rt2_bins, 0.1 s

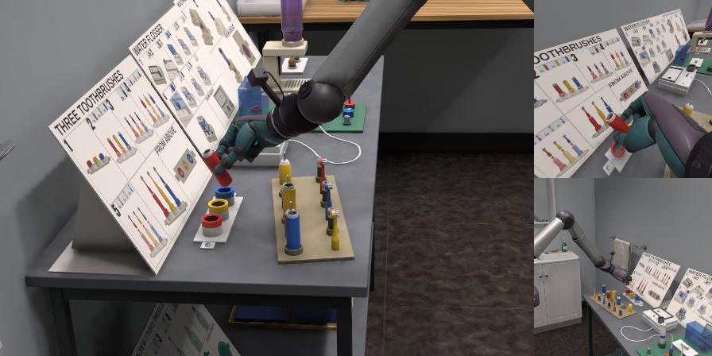R 732 -118 130, 71 9 -70, 13 -99 1, 9, tips 16 30 124, 15 63 125, 7 45 63, -10 42 56, -22 42 51. Base. Camera 817 1308 718, -11 -91 -40, -99 14 -5

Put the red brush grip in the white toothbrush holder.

0 128 128 127 128 120 116 255 128 128 128 128 128 128 128 128 128 128 128 128 128 128 128 128 128 128
